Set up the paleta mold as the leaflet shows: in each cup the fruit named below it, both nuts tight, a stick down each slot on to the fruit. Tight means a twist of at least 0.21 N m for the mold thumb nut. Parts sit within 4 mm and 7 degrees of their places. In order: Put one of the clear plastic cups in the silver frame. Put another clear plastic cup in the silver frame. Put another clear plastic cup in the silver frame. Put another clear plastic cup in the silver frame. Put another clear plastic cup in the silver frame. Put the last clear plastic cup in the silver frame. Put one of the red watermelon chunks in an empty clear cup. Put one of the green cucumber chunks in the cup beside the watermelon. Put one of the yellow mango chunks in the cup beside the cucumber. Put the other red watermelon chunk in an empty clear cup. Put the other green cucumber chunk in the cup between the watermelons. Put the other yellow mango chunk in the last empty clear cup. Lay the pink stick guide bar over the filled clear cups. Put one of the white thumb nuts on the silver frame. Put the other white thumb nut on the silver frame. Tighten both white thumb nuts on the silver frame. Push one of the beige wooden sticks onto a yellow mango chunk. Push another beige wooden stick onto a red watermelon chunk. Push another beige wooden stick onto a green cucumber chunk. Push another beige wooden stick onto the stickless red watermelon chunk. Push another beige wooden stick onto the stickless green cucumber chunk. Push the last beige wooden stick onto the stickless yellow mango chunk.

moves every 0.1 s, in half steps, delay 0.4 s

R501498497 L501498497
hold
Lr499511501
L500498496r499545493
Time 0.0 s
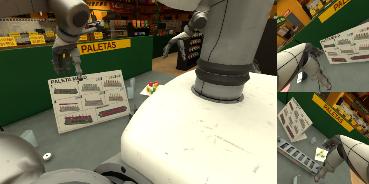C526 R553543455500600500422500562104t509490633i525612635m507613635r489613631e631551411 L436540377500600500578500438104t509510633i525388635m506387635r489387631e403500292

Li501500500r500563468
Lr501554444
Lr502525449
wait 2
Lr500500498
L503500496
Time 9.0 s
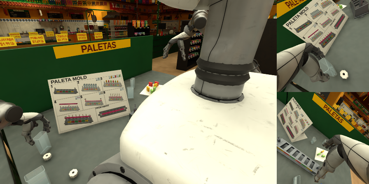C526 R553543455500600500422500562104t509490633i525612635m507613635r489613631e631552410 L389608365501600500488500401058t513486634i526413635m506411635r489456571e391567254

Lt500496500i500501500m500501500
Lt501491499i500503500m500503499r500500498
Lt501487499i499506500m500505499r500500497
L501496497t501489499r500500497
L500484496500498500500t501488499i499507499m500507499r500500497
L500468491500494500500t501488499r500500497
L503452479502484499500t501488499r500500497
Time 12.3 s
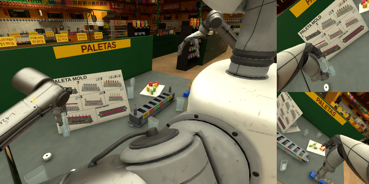C526 R583543476500600500423500564104t509490633i525612635m507613635r489613631e661552430 L419588373501600500536500407049t513483634i526418635m507418636r489454560e417559263

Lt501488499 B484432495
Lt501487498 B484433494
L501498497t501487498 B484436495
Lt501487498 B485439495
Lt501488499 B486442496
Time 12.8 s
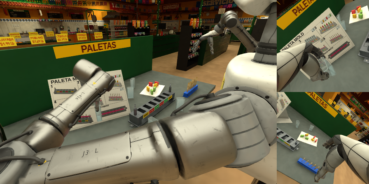C526 R617543498500600500424500565104t509490633i525612635m507613635r489613631e693552451 L451587398501600500534500406049t513483634i526418635m507418635r489454560e446559288

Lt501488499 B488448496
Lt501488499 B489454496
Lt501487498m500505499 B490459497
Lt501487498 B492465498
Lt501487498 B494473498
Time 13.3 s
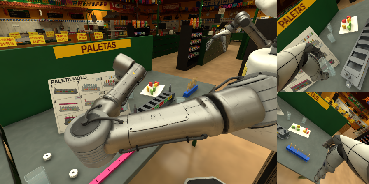C526 R650543518500600500425500567104t509490633i525612635m507613635r489613631e724551470 L482587422501600500533500405049t513483634i526418635m507418635r489454560e475559312

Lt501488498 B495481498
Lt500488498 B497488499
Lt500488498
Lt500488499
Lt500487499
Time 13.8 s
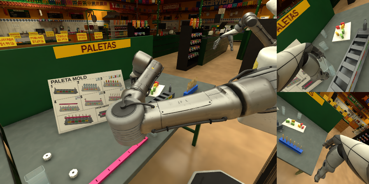C526 R669543530500600500426500567104t509490633i525612635m507613635r489613631e743551481 L500587436500600500532500405049t513483634i526418635m507417635r489454560e492559326

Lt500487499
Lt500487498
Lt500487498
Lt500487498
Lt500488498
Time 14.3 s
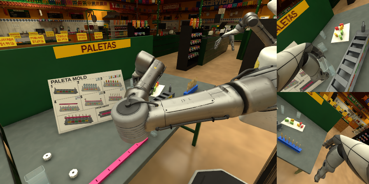C526 R671543532500600500426500567104t509490633i525612635m507613635r489613631e746551482 L502588437501600500531500405049t513483634i526418635m507418635r489454560e495559328

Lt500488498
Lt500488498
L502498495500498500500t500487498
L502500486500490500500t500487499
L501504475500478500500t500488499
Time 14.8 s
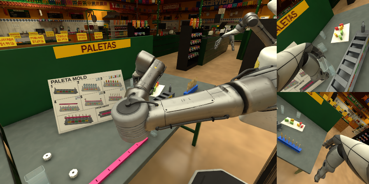C526 R672543532500600500426500567104t509490633i525612635m507613635r489613631e746551482 L503587438501600500531500405049t513483634i526418635m507417635r489454560e495559328

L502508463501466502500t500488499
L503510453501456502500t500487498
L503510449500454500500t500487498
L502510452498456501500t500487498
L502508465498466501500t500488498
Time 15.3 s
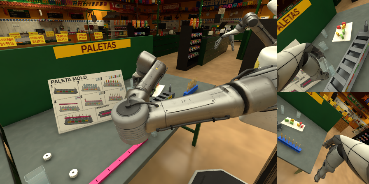C526 R672543532500600500426500567104t509490633i525612635m507613635r489613631e746552482 L503588435501600500539500408049t513483634i526418635m507418635r489454560e495559326

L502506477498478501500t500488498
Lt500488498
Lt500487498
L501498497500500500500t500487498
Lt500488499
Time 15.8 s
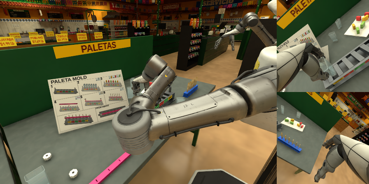C526 R672543532500600500426500567104t509490633i525612635m507613635r489613631e746551482 L503591424500600501571500430049t513483634i526418635m507417635r489454560e496562322

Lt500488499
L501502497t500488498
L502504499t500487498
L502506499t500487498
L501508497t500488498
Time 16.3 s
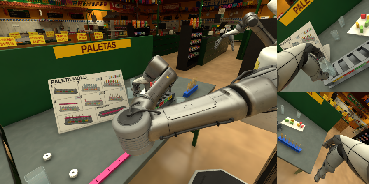C526 R672543532500600500426500567104t509490633i525612635m507613635r489613631e746551482 L503591423500600500574500433049t513483634i526418635m507418635r489454560e496563322

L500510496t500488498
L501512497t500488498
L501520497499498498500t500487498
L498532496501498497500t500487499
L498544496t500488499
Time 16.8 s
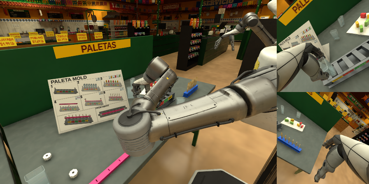C526 R672543532500600500426500567104t509490633i525612635m507613635r489613631e746551482 L504593423500600500574500433049t513483634i526418635m507417635r489454560e497564322

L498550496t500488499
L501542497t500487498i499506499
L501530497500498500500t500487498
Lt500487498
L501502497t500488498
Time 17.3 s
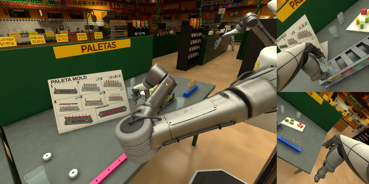C526 R672543532500600500426500567104t509490633i525612635m507613635r489613631e746551482 L503602423501600500575499433049t513483634i526418635m507418635r489454560e498568321

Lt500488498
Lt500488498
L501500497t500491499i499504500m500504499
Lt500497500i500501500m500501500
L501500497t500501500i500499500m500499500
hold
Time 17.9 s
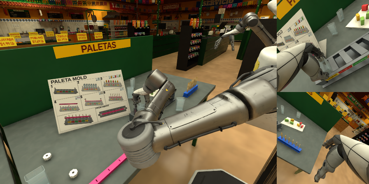C526 R672543532500600500426500567104t509490633i525612635m507613635r489613631e746551482 L503607423501600500575499434049t513483634i526418635m507417635r489454560e500573320

Lt500501500i500499500m500499500
Lt500501500i500499500m500499500
Lt499503500i500497500m500497500
L499498498t499506500i500493500m500493500r500501504
L499492498t499509500i500490500m500490500r500503507
L501478497i500491500m500491500r500502508
L499466494i500495500m500495500r500501506e491474500
L490458485500496500500r500500504
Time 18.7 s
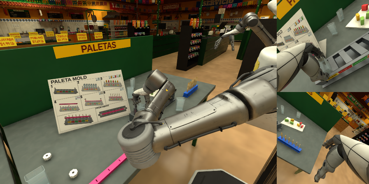C526 R672543532500600500426500567104t509490633i525612635m507613635r489613631e746551482 L503608423501600500575499434054t513485634i526415635m507415635r489454560e500573320

L476460470500488500500r500500503
L456472448500478500500
L439486428500470500500
L430494419500464500500
L428498415500462500500
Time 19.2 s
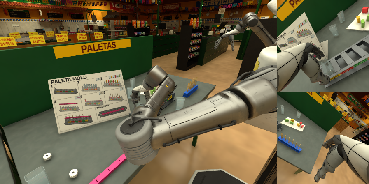C526 R672543532500600500426500567104t509490633i525612635m507613635r489613631e746552482 L502601421501600500576499435073t511494634i526404635m507404635r489456569e498568319

L428500415498464501500e516466438
L428500415498464501500
L428498415498462501500
L427500414498462501500
L425498415498464501500
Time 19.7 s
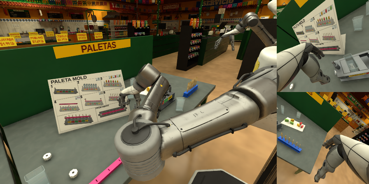C526 R672543532500600500426500567104t509490633i525612635m507613635r489613631e746552482 L486598403501600501591499459073t511494634i526404635m507404635r489456571e501561304

L428498415498464501500
L428500415499462503500e513474473
L428498415499462503500e512474476
L428500415498464501500
L429498417498464501500
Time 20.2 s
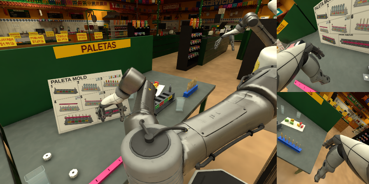C526 R672543532500600500426500567104t509490633i525612635m507613635r489613631e746551482 L466598380502600500600498493073t511494634i526404635m507404635r489456571e506552289

L428498415499464503500
L428500415499464503500
L428500415498462501500
L429500417498462501500
L430500419499464503500e488506517
